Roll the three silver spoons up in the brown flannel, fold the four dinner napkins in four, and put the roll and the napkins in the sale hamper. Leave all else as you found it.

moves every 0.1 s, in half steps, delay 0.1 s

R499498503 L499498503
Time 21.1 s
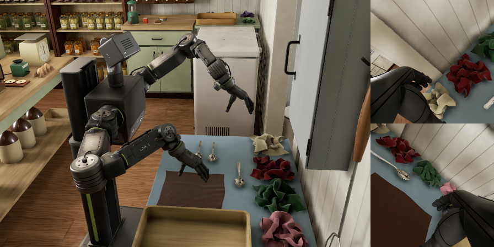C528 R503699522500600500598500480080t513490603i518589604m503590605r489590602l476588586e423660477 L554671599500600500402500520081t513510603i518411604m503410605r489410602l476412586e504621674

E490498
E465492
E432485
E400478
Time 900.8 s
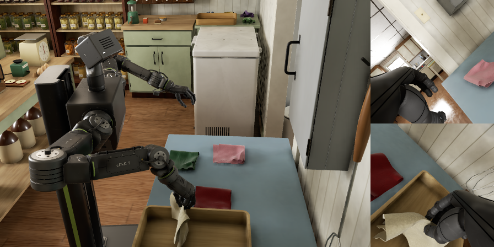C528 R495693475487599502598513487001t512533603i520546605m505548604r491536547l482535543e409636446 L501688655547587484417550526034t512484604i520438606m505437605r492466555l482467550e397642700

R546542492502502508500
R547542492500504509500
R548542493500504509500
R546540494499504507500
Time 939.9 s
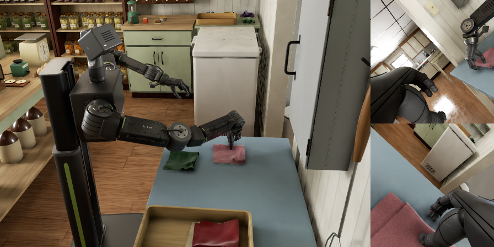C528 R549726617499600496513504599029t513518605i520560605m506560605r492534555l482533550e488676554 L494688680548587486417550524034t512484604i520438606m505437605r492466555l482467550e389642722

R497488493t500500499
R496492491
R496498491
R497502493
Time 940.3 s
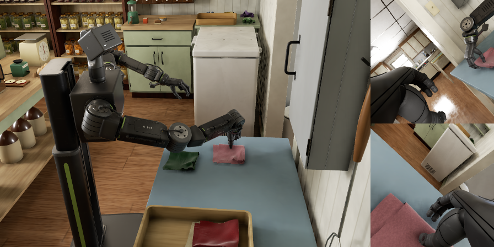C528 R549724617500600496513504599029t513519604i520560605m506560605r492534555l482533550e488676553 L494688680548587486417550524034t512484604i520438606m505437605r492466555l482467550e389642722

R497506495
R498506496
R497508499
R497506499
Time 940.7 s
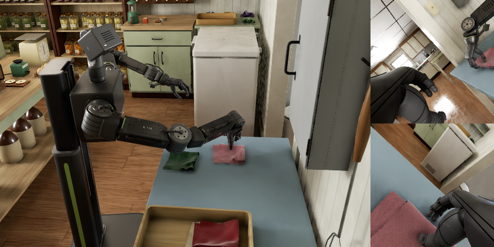C528 R549725616499600496513504599029t513518604i520560605m506560605r492534555l482533550e488676552 L494688680548587486417550524034t512484604i520438606m505437605r492466555l482467550e389642722

Rm500499500
R498502496t500505499i500497499m500497499r500500499l500500499
Rt500503500i500497500m500497500r500500501l500499500
R497500495497500499500t500503500i500499500m500499500r500500499
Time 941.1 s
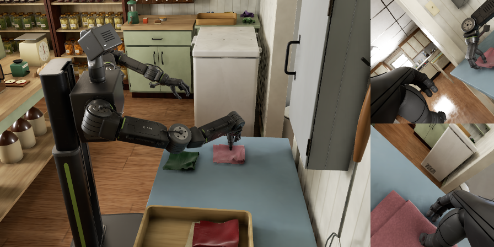C528 R549726616499600496513504599026t513520604i520559605m506558605r492534555l482533550e488677552 L494688680548587486417550524034t512484604i520438606m505437605r492466555l482467550e389642722

R497500493t500499501m500499501r500500501
R496498491
R498498490t500504499i500497499m500497499r500500499l500500499
Rt501510498i500494499m500495498r500500497l501500498
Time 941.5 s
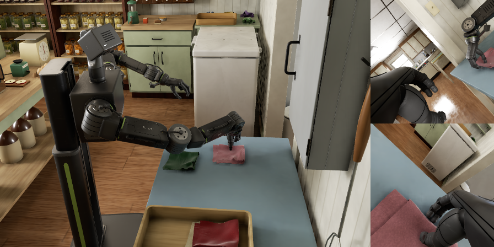C528 R549726615500600495513505599024t513521604i520559605m506557606r492534556l482532550e488677552 L494688680548587486417550524034t512484604i520438606m505437605r492466555l482467550e389642722

R498498492503500501500
R497498493506500499500t501508498i500496500m499496499r500500497l501500498
R497496493511502499500t499498501i500500501m500499501r500500502l500500502
R496496491517502499500i500502501m500502501
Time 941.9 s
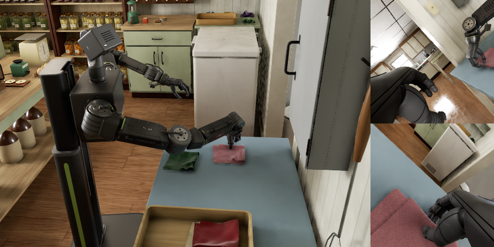C528 R549726614500600496513504599009t514531602i520553604m505552604r492533553l483532548e488677551 L494688680548587486417550524034t512484604i520438606m505437605r492466555l482467550e389642722

R497496493521500497500t499500500i499500500m500499500r500501501l500501501
R498496492522500496500t501508498i499496499m500496499r500500498l500500498
R498496492519500498500t501509498
R497496495513500498500t501507498i500496499m500496499r500500498l501500498
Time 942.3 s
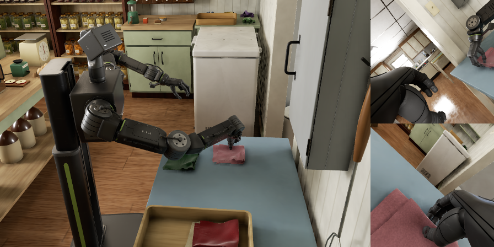C528 R549726614501600506513494599006t513532602i519552604m505551604r492534554l482533548e487680546 L494688680548587486417550524034t512484604i520438606m505437605r492466555l482467550e389642722

R498498496t500505499i500497499m500497499r500500498l501500498
Rr500500498
Rt500503499r500500498l500500498
Ri500498500m500498500r500500498l500500498
Rt500501500i500499500r500500498
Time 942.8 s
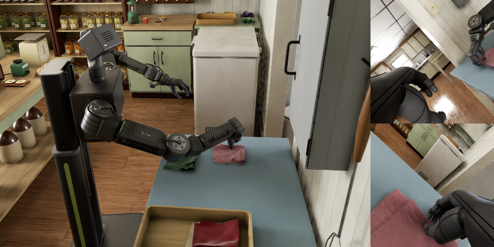C528 R549726614501599510513490599003t513534602i519550604m505549604r492533550l483533545e486682544 L494688680548587486417550524034t512484604i520438606m505437605r492466555l482467550e389642722

Rt500503499i500498500m500497499r500501498l500501499
Rt500505498i500496499m499496498l500501499
Rt501506498
Rr499501499l500501499
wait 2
R496494497r500501499l500501499
R496488497
R498480496r500501499
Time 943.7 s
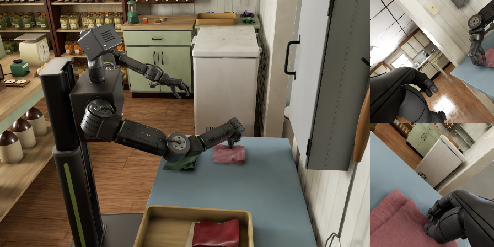C528 R549726614501599510513490599001t513534602i520549604m505548604r491535548l482535543e486682544 L494688680548587486417550524034t512484604i520438606m505437605r492466555l482467550e389642722

R497474495498500501500
R497470495
R497466493
R496464491
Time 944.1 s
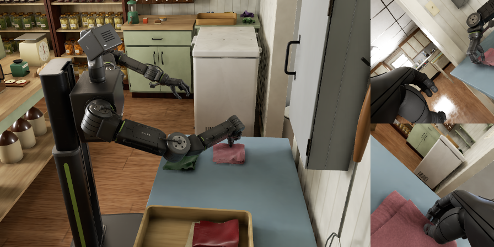C528 R549723613501600510513490599001t513534602i520549604m505548604r492536547l482535543e487681543 L494688680548587486417550524034t512484604i520438606m505437605r492466555l482467550e389642722

R497460488497500499500
R496458486
R495456485498502501500
R494454483498504501500
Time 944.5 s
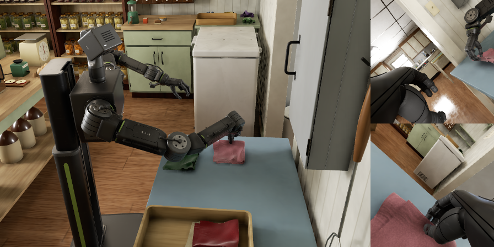C528 R548717612501600509513491599001t513534602i520549604m505548604r492536547l482535543e488679541 L494688680548587486417550524034t512484604i520438606m505437605r492466555l482467550e389642722

R495450480498506501500
R494446478498508501500
R493446477498508501500
R492446475500510500500e503478465
